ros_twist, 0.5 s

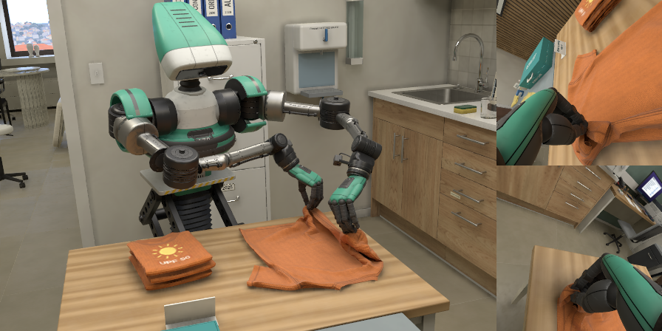R 357 244 62, 0 0 -100, 72 69 0, 0, tips 14 39 125, 21 53 126, 3 50 125, -13 47 122, -28 49 109. L 611 169 89, 24 3 -97, -6 100 1, 0, tips 14 -44 124, 20 -50 126, 4 -45 124, -12 -46 122, -27 -49 109. Base. Camera 1564 -676 641, -83 48 -28, 51 86 -4

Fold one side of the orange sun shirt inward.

right_twist: {linear: {x: -0.008, y: -0.031, z: -0.021}, angular: {x: 0.01, y: 0.00, z: -0.09}}
right_gripper: {position: 0.000}
right_thumb: {thumb_x: 0.000, thumb_y: 0.000, thumb_z: 0.000}
right_index: {index_x: 0.000, index_y: 0.000, index_z: 0.000}
right_middle: {middle_x: 0.000, middle_y: 0.000, middle_z: 0.000}
right_ring: {ring_x: 0.000, ring_y: 0.000, ring_z: 0.000}
right_little: {little_x: 0.000, little_y: 0.000, little_z: 0.000}
left_twist: {linear: {x: -0.017, y: -0.057, z: -0.034}, angular: {x: -0.01, y: 0.06, z: -0.19}}
left_gripper: {position: 0.000}
left_thumb: {thumb_x: 0.000, thumb_y: 0.000, thumb_z: 0.000}
left_index: {index_x: 0.000, index_y: 0.000, index_z: 0.000}
left_middle: {middle_x: 0.000, middle_y: 0.000, middle_z: 0.000}
left_ring: {ring_x: 0.000, ring_y: 0.000, ring_z: 0.000}
left_little: {little_x: 0.000, little_y: 0.000, little_z: 0.000}
cmd_vel: {linear: {x: 0.000, y: 0.000}, angular: {z: 0.000}}
